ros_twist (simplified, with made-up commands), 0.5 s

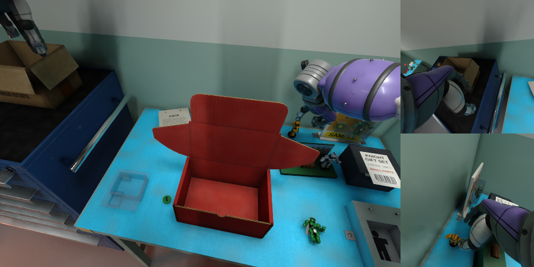R 575 -440 106, 34 4 -94, -30 -94 -15, 43, tips 15 18 125, 24 76 126, 7 75 126, -10 40 66. L 630 285 372, -12 -8 -99, -84 -52 15, 34, tips 15 -22 124, 23 -71 126, 6 -71 125, -10 -40 66. Base. Head -8 47. Camera 147 -11 557, 68 -9 -73, -14 -99 0

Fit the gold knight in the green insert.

right_twist: {linear: {x: 0.045, y: 0.001, z: -0.098}, angular: {x: 0.00, y: 0.00, z: 0.09}}
right_gripper: {position: 0.043}
right_thumb: {thumb_x: 0.000, thumb_y: 0.000, thumb_z: 0.000}
right_index: {index_x: 0.000, index_y: 0.000, index_z: 0.000}
right_middle: {middle_x: 0.000, middle_y: 0.000, middle_z: 0.000}
right_ring: {ring_x: 0.000, ring_y: 0.000, ring_z: 0.000}
left_twist: {linear: {x: 0.000, y: 0.000, z: 0.000}, angular: {x: 0.00, y: 0.00, z: 0.00}}
left_gripper: {position: 0.034}
left_thumb: {thumb_x: 0.000, thumb_y: 0.000, thumb_z: 0.000}
left_index: {index_x: 0.000, index_y: 0.000, index_z: 0.000}
left_middle: {middle_x: 0.000, middle_y: 0.000, middle_z: 0.000}
left_ring: {ring_x: 0.000, ring_y: 0.000, ring_z: 0.000}
cmd_vel: {linear: {x: 0.000, y: 0.000}, angular: {z: 0.000}}
head: {pan: 0.00, tilt: 0.00}
